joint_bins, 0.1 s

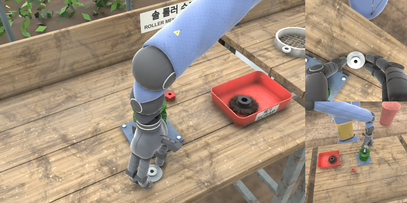R joints 118 17 -119 115 -61 16 83, 654 10 22, 0 0 -100, -21 98 0, 51, tips 0 -38 176, 15 37 178, -15 36 178. Torso joints 540. Base. Camera 245 348 746, 56 -49 -67, -68 -73 -4

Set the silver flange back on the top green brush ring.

128 128 128 128 128 128 128 83 128 131 128 128 125 128 128 125 128 128 128 128 128
